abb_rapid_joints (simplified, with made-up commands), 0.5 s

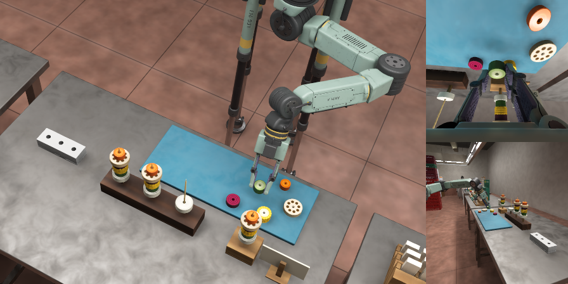R joints -63 94 82 119 106 75 128, 766 3 92, 50 -7 -86, 13 99 0, 32. Torso joints 619. Base. Camera 1695 -49 1457, -60 -6 -80, -20 98 8
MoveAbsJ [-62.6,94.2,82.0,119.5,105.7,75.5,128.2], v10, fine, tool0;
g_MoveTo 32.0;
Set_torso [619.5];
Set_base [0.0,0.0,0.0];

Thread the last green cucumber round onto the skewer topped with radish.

MoveAbsJ [-47.9,101.7,76.2,107.5,97.9,80.3,128.6], v300, fine, tool0;
g_MoveTo 29.9;
Set_torso [618.4];
Set_base [0.1,0.1,0.0];
